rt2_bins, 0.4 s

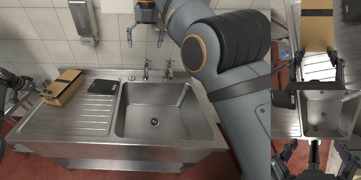R 607 -16 701, 0 0 -100, 0 -100 0, 106. L 612 586 408, 48 -8 -87, -15 -99 1, 70. Camera 138 6 895, 72 2 -69, 4 -100 0

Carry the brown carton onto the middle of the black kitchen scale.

0 128 128 128 128 128 128 0 134 124 113 128 128 129 87
